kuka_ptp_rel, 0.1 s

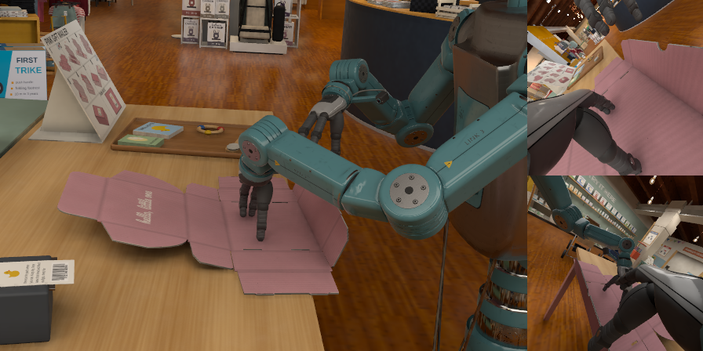R joints 21 36 -19 134 61 -67 -3, 406 -92 901, 8 38 -92, 58 73 35, 96, tips 15 -12 123, 21 106 124, 4 106 125. L joints 56 14 -47 78 65 -72 -40, 537 19 795, 1 -2 -100, -18 98 -2, 96, tips 16 9 123, 21 -106 124, 4 -106 125. Torso joints 246. Base. Camera 578 1314 1310, -4 -95 -31, -100 2 6

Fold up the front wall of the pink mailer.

; hold
